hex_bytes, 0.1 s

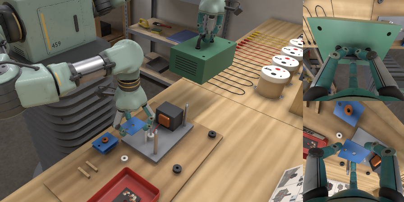R -48 511 558, 3 100 4, 63 -5 77, 63, tips 0 -39 146, 34 19 146, -35 19 146. L 206 338 832, 0 100 0, -16 0 -99, 0, tips 0 4 146, 5 -5 146, -5 -4 147. Base. Camera 632, 1 60 80, 100 -2 0

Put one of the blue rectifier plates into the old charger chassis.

7C48AA813800800800A9C800800800800800800800800800800800800800800800A9A800800800800800800800800800800800800
